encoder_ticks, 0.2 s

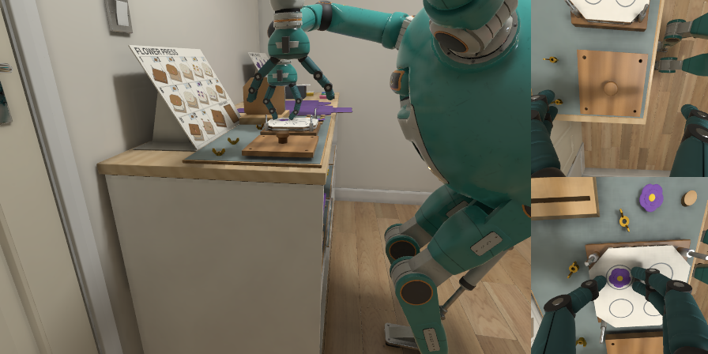R joints 129 53 -94 104 105 -77 -105, 479 -64 859, -2 -1 -100, -100 -1 2, 35, tips 0 -27 146, 12 24 147, -12 25 147. L joints 150 81 -110 124 -64 71 -115, 418 178 933, 0 -9 -100, -100 -1 0, 126, tips 0 91 135, 12 -90 136, -12 -90 136. Torso joints 366. Base. Camera 295 923 1016, 23 -91 -34, -97 -23 -4
3514,2648,984,3232,3242,1175,855,35,0,-27,146,12,24,147,-12,25,147,3757,2964,793,3460,1320,2861,745,126,0,91,135,12,-90,136,-12,-90,136,366,0,0,2048

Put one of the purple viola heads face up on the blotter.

3516,2649,985,3233,3244,1173,854,37,0,-29,146,12,24,147,-12,25,147,3757,2965,793,3460,1320,2861,745,126,0,91,135,12,-90,136,-12,-91,135,366,0,0,2048
